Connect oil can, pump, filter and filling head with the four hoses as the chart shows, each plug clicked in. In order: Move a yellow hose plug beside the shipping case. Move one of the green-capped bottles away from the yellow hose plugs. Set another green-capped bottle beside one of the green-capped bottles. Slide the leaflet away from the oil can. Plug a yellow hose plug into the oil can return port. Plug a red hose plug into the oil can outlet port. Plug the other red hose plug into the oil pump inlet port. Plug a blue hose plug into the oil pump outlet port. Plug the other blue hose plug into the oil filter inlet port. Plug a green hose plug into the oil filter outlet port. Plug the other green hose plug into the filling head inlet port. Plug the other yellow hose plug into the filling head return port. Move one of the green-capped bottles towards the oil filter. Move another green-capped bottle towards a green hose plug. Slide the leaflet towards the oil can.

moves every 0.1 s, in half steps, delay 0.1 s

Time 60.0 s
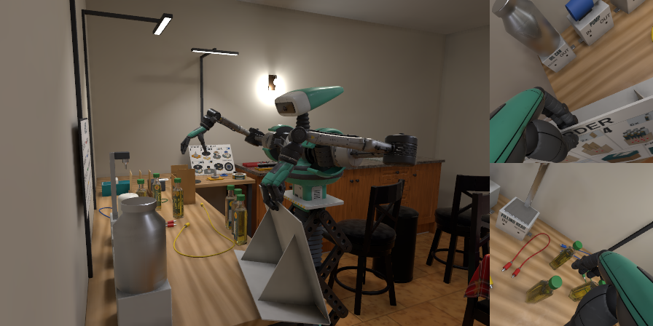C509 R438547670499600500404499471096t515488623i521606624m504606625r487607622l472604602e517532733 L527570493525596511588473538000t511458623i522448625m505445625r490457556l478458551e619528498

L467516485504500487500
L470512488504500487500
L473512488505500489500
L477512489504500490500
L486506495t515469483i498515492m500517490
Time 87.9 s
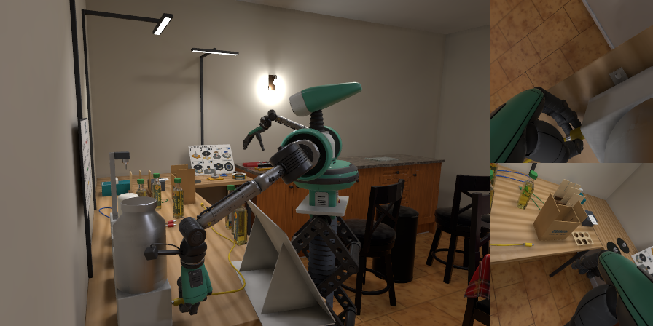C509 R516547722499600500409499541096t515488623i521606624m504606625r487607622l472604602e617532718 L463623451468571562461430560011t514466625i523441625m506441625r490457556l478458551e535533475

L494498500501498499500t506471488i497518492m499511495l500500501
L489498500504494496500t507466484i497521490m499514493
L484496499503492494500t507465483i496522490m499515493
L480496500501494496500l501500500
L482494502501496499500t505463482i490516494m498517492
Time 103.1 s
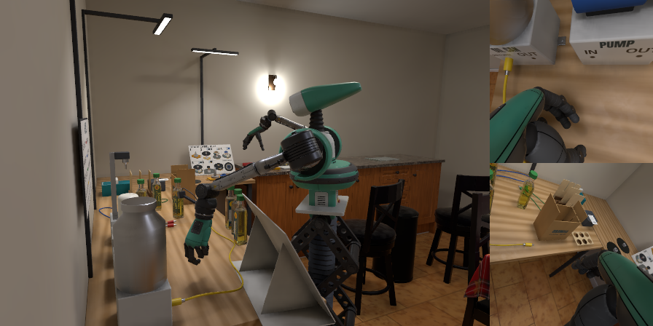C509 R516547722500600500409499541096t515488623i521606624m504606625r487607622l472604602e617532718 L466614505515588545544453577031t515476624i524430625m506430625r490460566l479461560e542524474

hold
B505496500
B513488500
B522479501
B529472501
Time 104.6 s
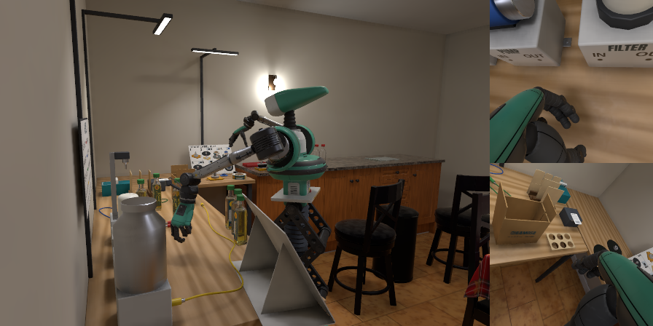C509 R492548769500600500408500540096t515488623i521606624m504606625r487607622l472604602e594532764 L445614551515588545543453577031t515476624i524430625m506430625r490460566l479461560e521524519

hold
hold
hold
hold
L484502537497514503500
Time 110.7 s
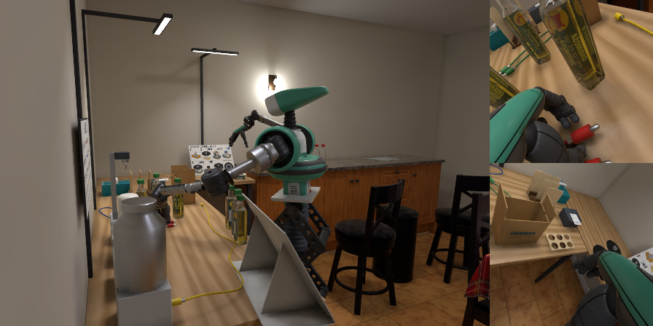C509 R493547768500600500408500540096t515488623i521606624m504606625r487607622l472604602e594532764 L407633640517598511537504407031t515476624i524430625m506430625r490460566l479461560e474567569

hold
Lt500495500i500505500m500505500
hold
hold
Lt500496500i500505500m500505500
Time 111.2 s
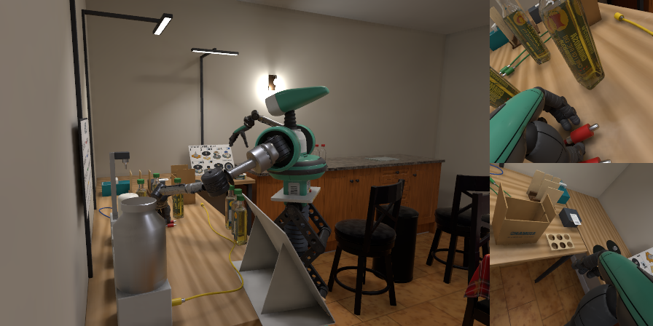C509 R493547767500600500408499540096t515488623i521606624m504606625r487607622l472604602e594532764 L407633640517598511537504407022t515472624i524435625m506435625r490460566l479461560e474567569

Lt500496500i500505500m500505500
Li500505500
Lt500496500i500505500m501505500
Lt500501500i499500500m501505500
Lm500505500
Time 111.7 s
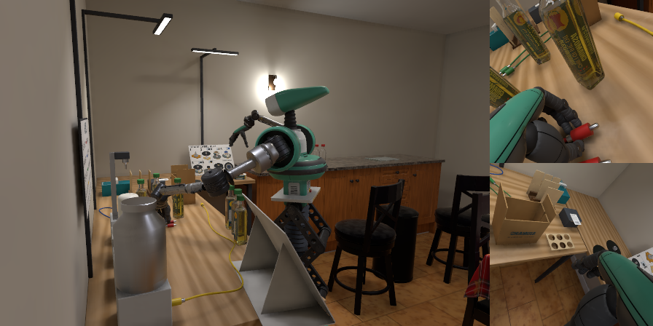C509 R493547767500600500408499540096t515488623i521606624m504606625r487607622l472604602e594532764 L407633640517598511537504407014t515469625i524440626m507441626r490460566l479461560e474567569

Lt501495499i499503499m500501499
Lt501486496i499507498m499503498r500500498l500500498
Lt502478493i499511497m499506496r500500497l501500497
L500496500t502479493m499508496
L500490500i498511496m500509496r500500497l501499497
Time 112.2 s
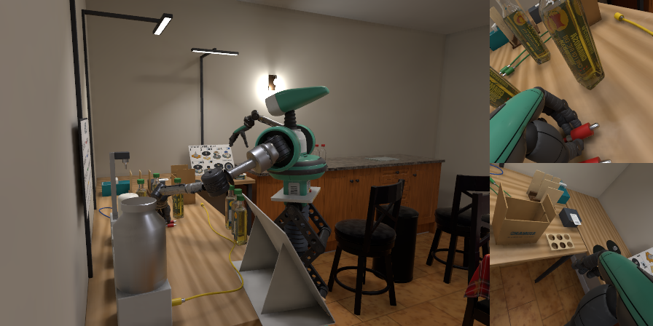C509 R493547767500600500408499540096t515488623i521606624m504606625r487607622l472604602e594532764 L407633640517598511537504407011t515467624i524440626m506442625r490460563l479461557e474567569

L500476500r500500497
L500462500l500500498
L501450501m499508496r500500497l500500498
L500444500
L500440500r500499497l500499498
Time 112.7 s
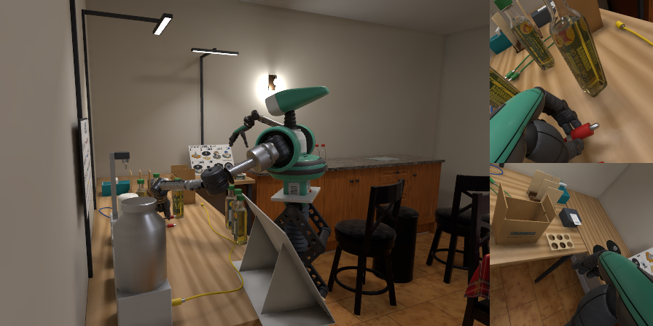C509 R493547767500600500408499540096t515488623i521606624m504606625r487607622l472604602e594532764 L407622640517598511537504407011t515467624i523441625m506442625r490460559l479460554e473563565

L500440500
L500452500e495478487
L500474500i499511496r500499499l500499498
hold
hold
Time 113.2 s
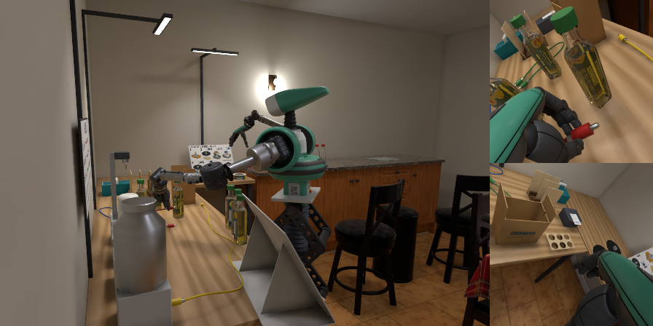C509 R493547767500600500408499540096t515488623i521606624m504606625r487607622l472604602e594532764 L407614640517598511537504407011t515467624i524441625m506442625r490459557l478459551e472559563

Lt502480493m500509496r499499499
L504500498500498500500
L521496484497488503500
L542494468493478507500
L551492458490472510500
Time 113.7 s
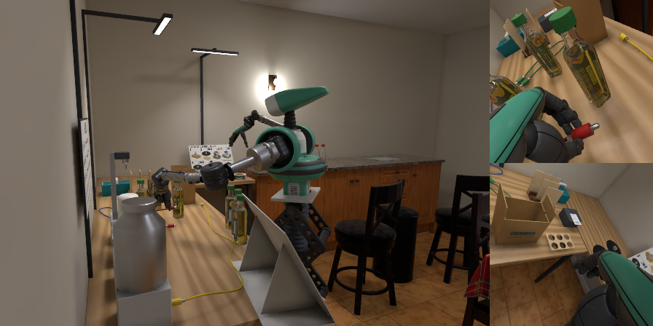C509 R493547768500600500408500540096t515488623i521606624m504606625r487607622l472604602e594532764 L411614637514598510544503410011t515467624i524441625m507442625r490458556l478458551e476558555

L556490459490470507500
L556492459490470507500
L554492458490470507500
L551492452490468507500
L551492446492466506500
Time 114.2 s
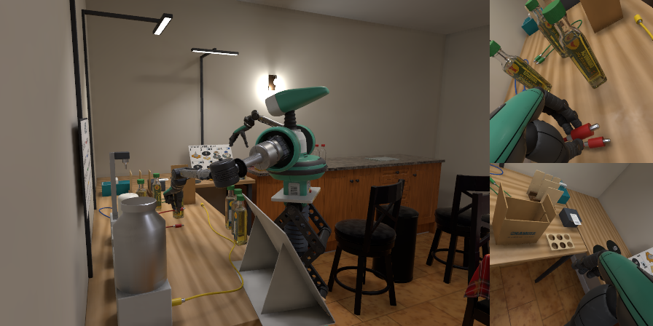C509 R493547768500600500408500540096t515488623i521606624m504606625r487607622l472604602e594532764 L424612626504600504566500425011t515467624i524441625m507442625r490458556l478458551e487550538

L549494439493464504500
L544494434494462503500
L536494427496460502500
L529494423497460500500
L525496419497462500500
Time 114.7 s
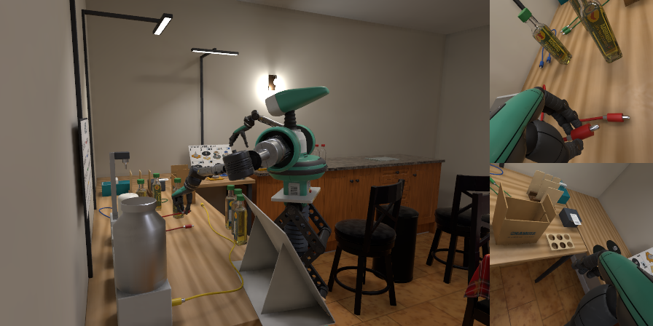C509 R493547767500600500408499540096t515488623i521606624m504606625r487607622l472604602e594532764 L434610608500600501587500451011t514467624i524441625m507442625r490458556l478458551e500541527

L523498417499462499500
L522498416499460499500
L522496416499460499500
L522496416500462500500
L522496416500462500500e553466487
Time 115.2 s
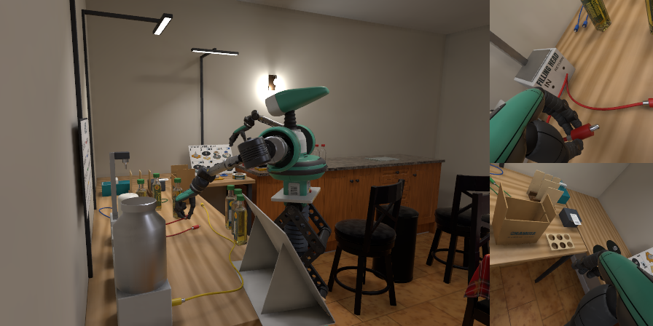C509 R493547767500600500408499540096t515488623i521606624m504606625r487607622l472604602e594532764 L440609587500600500599500483011t514467624i524441625m507442625r490458556l478458551e514529521

L523498417499460499500
L521496417499460499500
L522498416499462499500
L522496413500462500500
L526498412500460500500
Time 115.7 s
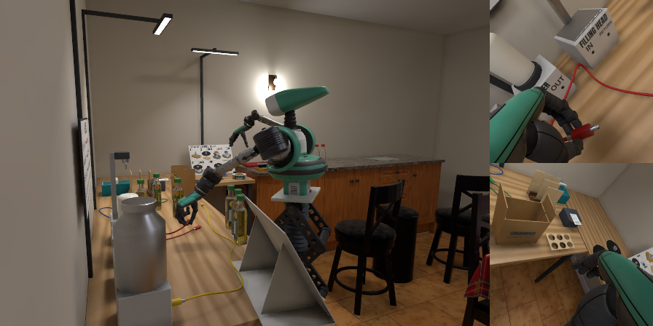C509 R493547767500600500408500540096t515488623i521606624m504606625r487607622l472604602e594532764 L446608563500600500598500521011t514467624i524441625m507442625r490458556l478458551e527521519

L527500407500460500500
L529502403501462499500
L529502400501462499500
L531502400501462499500t504480493r500499499
L530502402501462499500
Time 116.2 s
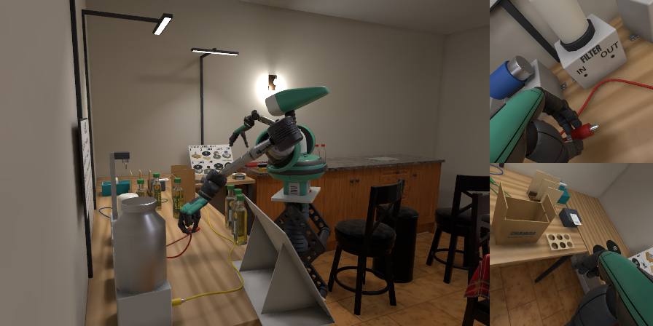C509 R493547767500600500408499540096t515488623i521606624m504606625r487607622l472604602e594532764 L453609541500600502587499550011t515467624i524441625m507442625r490458556l478458551e538514520

L530502404500462500500
L529500409501460501500e531494505
L528498413501460501500e530498504
L525494419501460501500
L522492427501462501500
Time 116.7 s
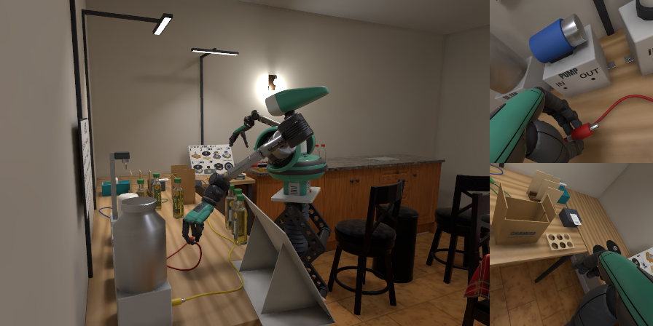C509 R493547767500600500408499540096t515488623i521606624m504606625r487607622l472604602e594532764 L460609518498600504565499576011t515467624i524441625m507442625r490457556l478458551e546512521

L521490437501462501500
L517488450501462501500
L512486462501460501500
L506488476500460503500
L504490487500462503500
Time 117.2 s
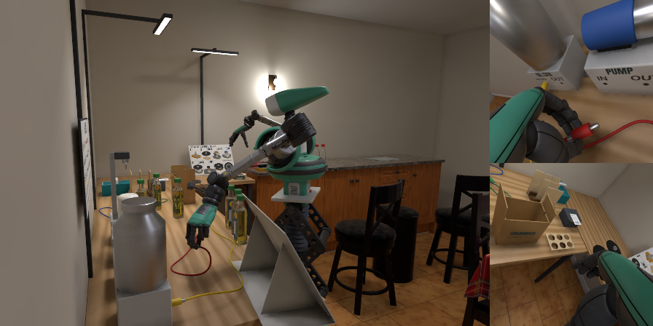C509 R493547767499600500408499540096t515488623i521606624m504606625r487607622l472604602e594532764 L464606506494600504535498594011t515467624i524441625m507442625r490457556l478458551e547512522

L503498489500462503500
L502504483499462501500
L506514470499460501500
L510520460499460501500
L514526444499462501500
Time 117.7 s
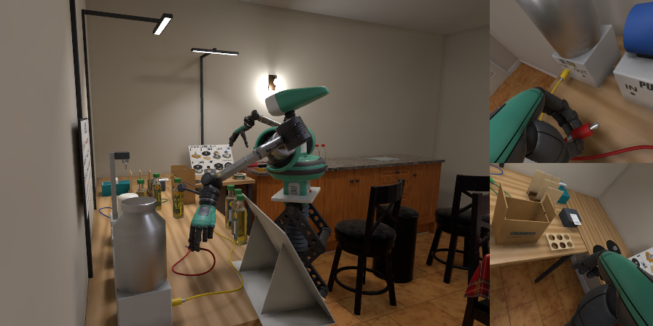C509 R493547767500600500408499540096t515488623i521606624m504606625r487607622l472604602e594532764 L465608500491600501501499600011t515467624i524441625m507442625r490457556l478458551e542515520

L517528436499462501500
L519530427499462501500
L521532426499462501500
L519528430499466501500
L518524437497472500500
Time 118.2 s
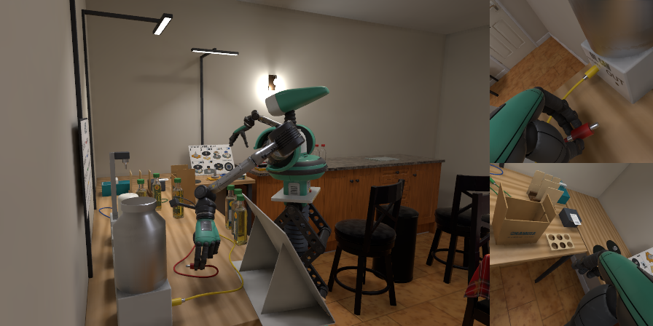C509 R493547767500600500408499540096t515488623i521606624m504606625r487607622l472604602e594532764 L469616483490599497469499595011t516467624i524441625m507443625r490457556l478458551e536520519

L516522446499476499500e484522496
L513518452500478500500
L508510469
L504504487
L501500499497500500500
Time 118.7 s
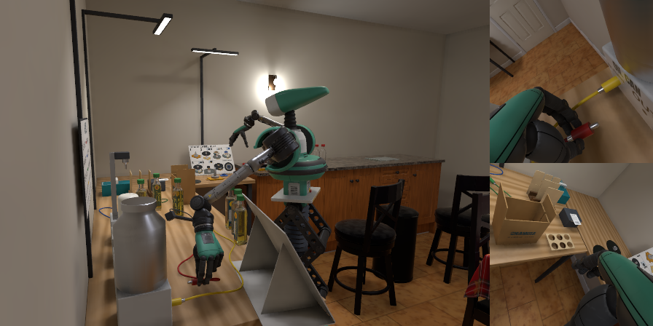C509 R493547767500600500408499540096t515488623i521606624m504606625r487607622l472604602e594532764 L472619473490599496456499590011t516467624i524441625m507443625r490457556l478458551e533523518

hold
hold
hold
L476506496503498494500
L450512491505498491500
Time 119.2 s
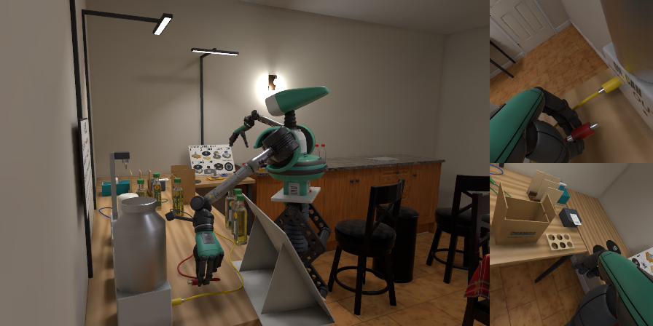C509 R493547767499600500408499540096t515488623i521606624m504606625r487607622l472604602e594532764 L471620472491599495455500589011t516467624i524441625m507443625r490457556l478458551e531524518

L436516489505498491500
L443514487503498491500
L454508490
L469502492500500497500
L480498492
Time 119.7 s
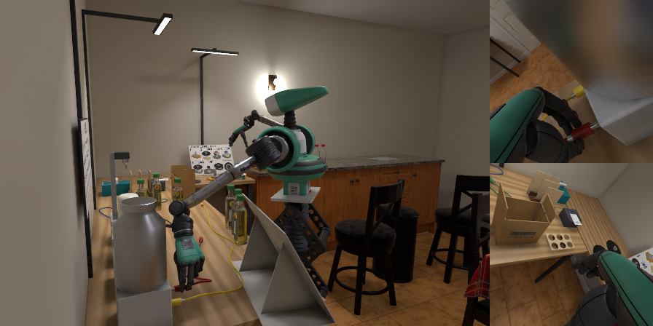C509 R493547767500600500408499540096t515488623i521606624m504606625r487607622l472604602e594532764 L458623470498600498454500589011t516467624i524441625m507443625r490457556l478458551e517532519

L484498493
L487498493
L487500496500498500500
L490500499
hold
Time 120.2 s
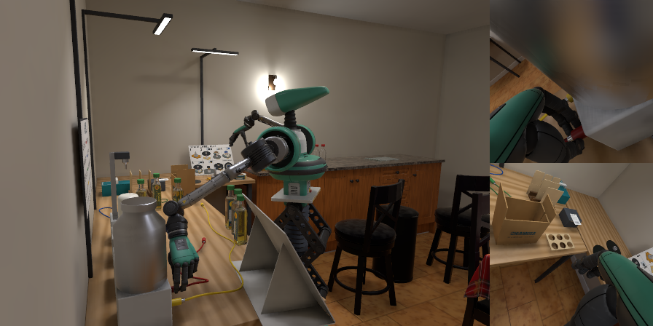C509 R493547767499600500408499540096t515488623i521606624m504606625r487607622l472604602e594532764 L456622469498600498453500588011t516467624i524441625m507443625r490457556l478458551e514534520

hold
hold
hold
hold
L490500502500496503500t502476491i497513495m499510495
